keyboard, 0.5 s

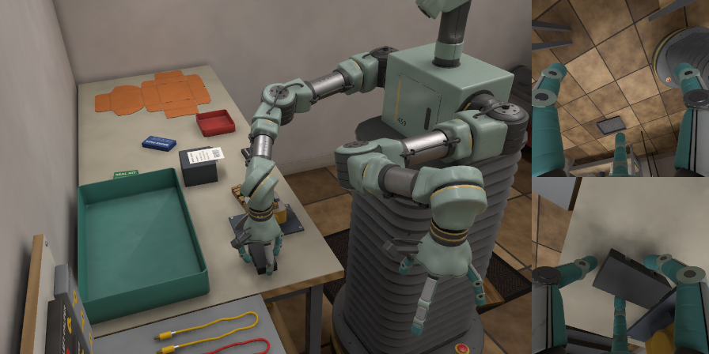R -37 881 933, 1 100 0, -30 1 95, 70, tips 0 -43 146, 38 21 147, -38 21 147. L 282 686 614, 0 100 0, -43 0 90, 142, tips 0 82 147, 71 -41 147, -71 -41 147. Base. Camera 903, -2 55 83, 100 4 0

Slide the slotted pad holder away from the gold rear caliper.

R> r28 x1 index -1 1 0
